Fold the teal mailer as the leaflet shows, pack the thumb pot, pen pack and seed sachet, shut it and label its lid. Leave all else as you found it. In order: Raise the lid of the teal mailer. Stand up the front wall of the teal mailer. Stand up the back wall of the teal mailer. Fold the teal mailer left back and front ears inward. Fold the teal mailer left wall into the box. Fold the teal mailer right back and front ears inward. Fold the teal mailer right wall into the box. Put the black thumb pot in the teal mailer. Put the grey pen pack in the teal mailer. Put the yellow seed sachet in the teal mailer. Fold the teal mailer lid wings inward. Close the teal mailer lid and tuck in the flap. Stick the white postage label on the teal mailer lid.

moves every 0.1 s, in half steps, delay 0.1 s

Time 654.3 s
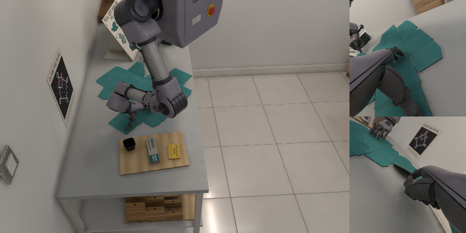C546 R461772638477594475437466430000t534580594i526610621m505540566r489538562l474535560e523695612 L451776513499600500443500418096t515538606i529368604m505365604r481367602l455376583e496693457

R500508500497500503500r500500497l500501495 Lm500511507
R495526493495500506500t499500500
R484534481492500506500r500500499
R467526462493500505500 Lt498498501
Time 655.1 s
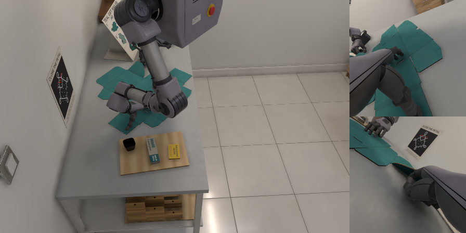C546 R452778627473591470439459432000t533578594i526610621m505540564r489538558l473536554e513693612 L451776513499600500443500418096t515538606i529368604m505366604r481367602l455376583e496693457

R478500479499500502500
R483496483496500505500 Lm500513508
R492490488491500508500
R496488489484500513500i500502499 Lt498498502
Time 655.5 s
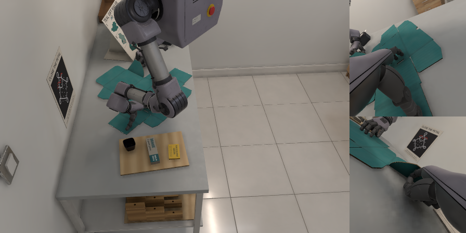C546 R448778623471590468440456433000t533578594i526608622m505540564r489538558l473536554e512694609 L451776513499600500443500418096t515538606i529368604m505366604r481367602l455376583e496693457

R499480492486500514500 Lm500513509
R506466490488500511500i500503499
R521458481492500506500 Lm500513509
R533450473i501505498
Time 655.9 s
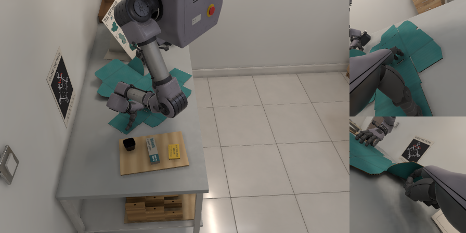C546 R448772620463584459444445438000t533578594i526607622m505540564r489538558l473536554e513694610 L451776513499600500443500418096t515538606i529368604m505366605r481367602l455376583e496693457

R541442467i501506498
R547436463500500500500 Lm500514509
R550432459501500498500i501507498
R553436456501500498500i501507497 Lm500514508
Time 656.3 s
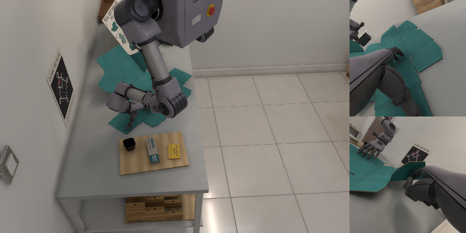C546 R457759614463584460444445438000t533578594i526608622m505540564r489538558l473536554e535702598 L451776513499600500443500418096t515538606i529368604m505366605r481367602l455376583e496693457

R557442454503498497500
R562450451504498495500
R564462446505500494500i501507497
R560478438508500491500 Lt498497502
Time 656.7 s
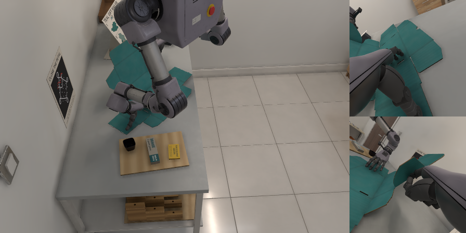C546 R469747604466586463442449436000t533578594i526609621m505540564r489538558l473536554e555701590 L451776513500600501443500418096t515538606i529368604m505366605r481367602l455376583e496693457

R551500430513498488500
R537530432520498483500
R524556437522500480500
R504568451521500478500 Lt496497502
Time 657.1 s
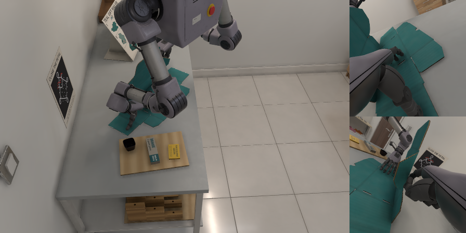C546 R480749592474593473438463431000t533578594i526606622m505540564r489538558l473536554e566700576 L451776514500600501443501418096t517538606i529368604m505371606r481367602l455376583e496693456

R492564462520500480500i501512496 L502520494m500508507
R491538479513500488500 Lm500507507
Ri502517495 Lt495497502m500505507
Ri502518494 Lm500504507
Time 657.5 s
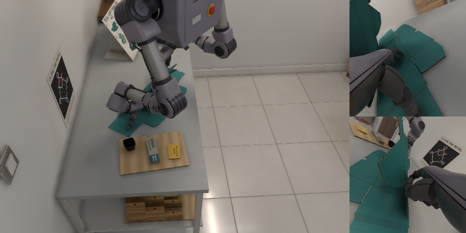C546 R481758587483597481436474427000t533578594i525599624m505540564r489538558l473536554e558701561 L451776513500600501444501417096t517538606i529368604m505372606r481367602l455376583e495693456

R495508491504504498500i502519494 Lm500503507
R499478504495504506500i502520493 Lt495496502m500502506
R499448520486502514500i502522492 Lm500501506l500498497
R492436540482500519500i502523490 Lt496497502m500502505
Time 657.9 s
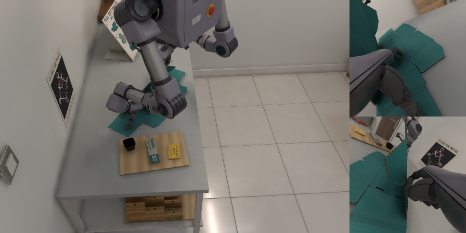C546 R480754588479595477436469429000t533578594i526602625m505540564r489538558l473536554e560701564 L451776513501600501444502417096t515537607i529368604m505370607r481367602l455376583e495693456

R481446554479500519500i502519491 Lm500501505l500499498
R467474561481500516500i502515491 Lm500500504
R456498565486500514500i501508494 Lm500500503
R446516561489500509500 Lm500500502
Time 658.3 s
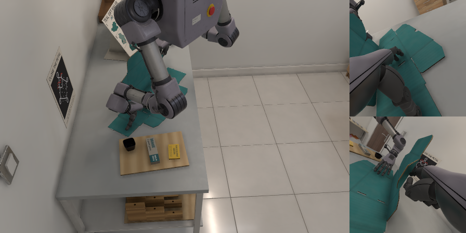C546 R474745599468588464442452435000t533578594i528625614m505540564r489538558l473536554e564700583 L451776513500600501444501417096t514538606i529368604m505368607r481367602l455377584e495693456

R445532553495502506500i499488506 Lt498497502
R447544544497502503500i498485509
R451554543499500502500i498486508
R455560538
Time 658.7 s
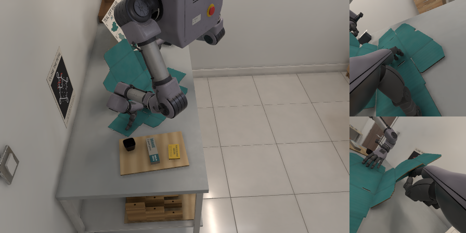C546 R462753610464584459443446438000t533578594i527615619m505540564r489538558l473536554e548702593 L451776513499600501444500417096t514538606i529368604m505366605r481367602l455377584e496693456

R466556529 Lt499497502
R483534517
R498510506 Lm500504503
hold
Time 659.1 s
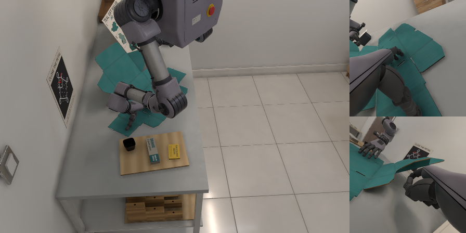C546 R455762614463584459444445438000t533578594i527611621m505540564r489538558l473536554e533701598 L451776513499600500443500418096t515538607i529368604m505365605r481367602l455377584e496693457

hold
R507502545507492495500
R517504585512488489500
R548494592516500487500 Lt499498502m500505505
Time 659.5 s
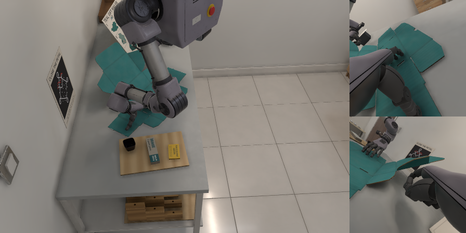C546 R456763620467586461445449434000t533578594i527611621m505540564r489538558l473536554e531701601 L451776513499600500444499417096t514538607i529368604m505365604r481367602l455377584e496693457

R588492561514516486500 L504510498496500502500t499498502m500505505
R607500504509524489500 L504468495496492502500
R604506451501524498500 L498422496494484500500m500505505
R603514422497522503500 L490394515496490502500t501500500m500499500
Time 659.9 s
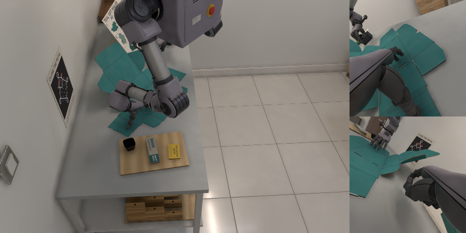C546 R474762629471591472434459437000t533578594i526611621m505540564r489538558l473536554e546699605 L451771513499600499447499415096t514536608i529368604m505370608r481367602l455377584e498692456

R600514422499522504500 L481400544499502502500t501501499m500497497
R597512428499524504500 L451436568501504498500t501502498
R596512424497524503500 L420470576
R585514412496522505500 L405486579501500498500m500499499
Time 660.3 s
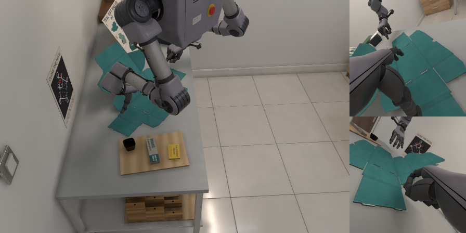C546 R496765613464590477425457450000t533578594i526611621m505540564r489538558l473536554e577692594 L444754523499600499448499415096t515537607i529368604m505367606r481367602l455377584e498694461

R574514403496522507500 L413488576501500498500
R563516394496522507500 L447492544
R557516389496522507500 L483498514
R558516384496520507500
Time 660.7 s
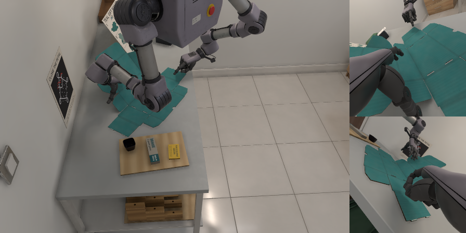C546 R511768591457588481419453464000t533578594i526611621m505540564r489538558l473536554e596681581 L428752535500600499448499415096t515538607i529368604m505367606r481367602l455377584e481703474

R556514390496520507500
R549516392496522507500
R542518389497520510500
R525522380497520513500
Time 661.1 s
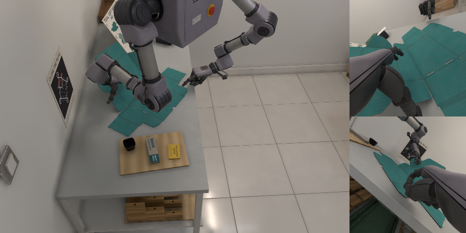C546 R523771567449585487417448479000t533578594i526611621m505540564r489538558l473536554e602674563 L429752535500600499448499415096t515538607i529368604m505367606r481367602l455377584e481703474

R505524392497516513500
R497516429498510509500
R497504479
L502500504
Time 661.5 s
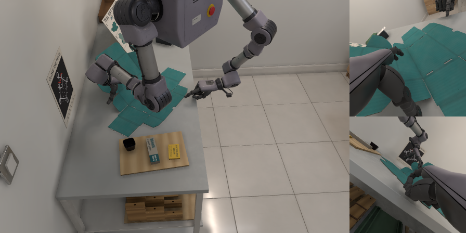C546 R525774548442581492420441489000t533578594i526611621m505540564r489538558l473536554e597674547 L429752535500600499448499415096t515538606i529368604m505367606r481367602l455377584e481703474

hold
hold
hold
R500502500
hold
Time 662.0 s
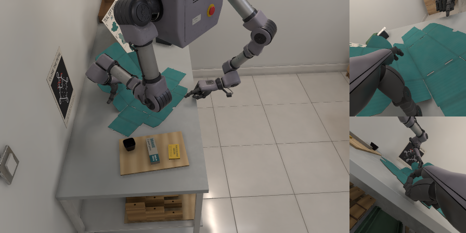C546 R525774549442581492420441488000t533578594i526611621m505540564r489538558l473536554e597675547 L429752535500600499448499415096t515538606i529368604m505367606r481367602l455377584e481703474

hold
hold
R500502503 L500500503 B499501500
R504502508 L504500508 B498504500
R507500514 L507500514 B498507500
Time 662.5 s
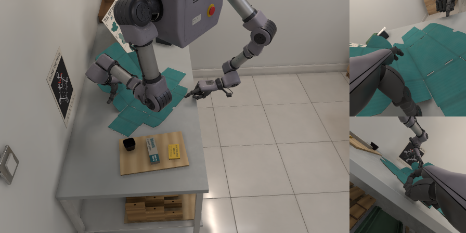C546 R525775549442581492420441488000t533578594i526611621m505540564r489538558l473536554e596675547 L429752535500600499448499415096t515538606i529368604m505367606r481367602l455377584e481703474

R507500516 L507500516 B498509500
R506500518 L506500518 B497510500
R507500514 L505500512 B497508500
R503500505 L505502507
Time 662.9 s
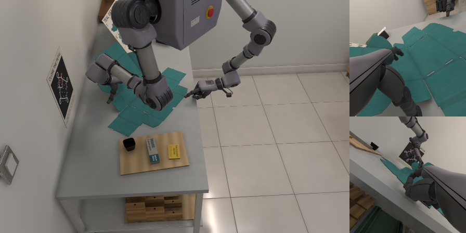C546 R525775548442581491420441488000t533578594i526611621m505540564r489538558l473536554e596675546 L429752535500600500448499415096t515538606i529368604m505367606r481367602l455377584e482703476

hold
L500500503
R500500500
hold
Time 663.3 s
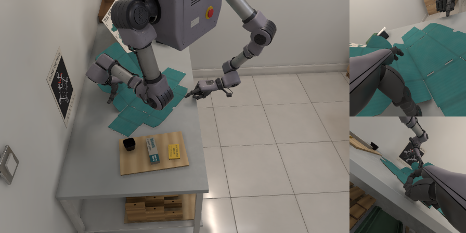C546 R525775549442581492420441488000t533578594i526611621m505540564r489538558l473536554e596675546 L429752535500600500448499415096t515538606i529368604m505367606r481367602l455377584e483703477

hold
R499502502 L498520499
R497504500 L498540496
R496504502 L498540499
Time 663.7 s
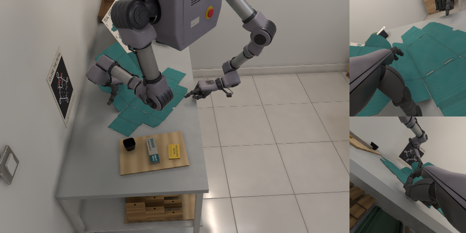C546 R525775549442581492420441488000t533578594i526611621m505540564r489538558l473536554e596675546 L429755535500600499448499415096t515538606i529368604m505367606r481367602l455377584e482703476

R496504502 L500532500
R496504502 L500528500
R496506499 L500528500
R497506500 L500528500
